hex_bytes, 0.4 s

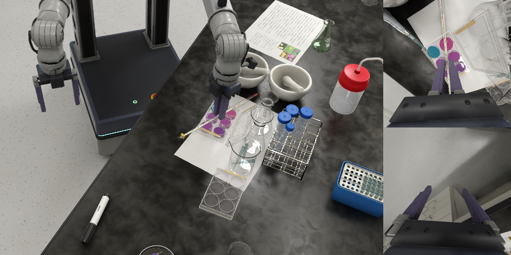R -282 998 923, 0 100 0, 93 0 36, 80. L 156 998 918, 0 100 0, 63 0 -78, 10. Camera 1035, 6 76 65, 100 -8 0

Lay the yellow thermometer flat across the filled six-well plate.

8008008008008008000007F98067FD8008008009A7
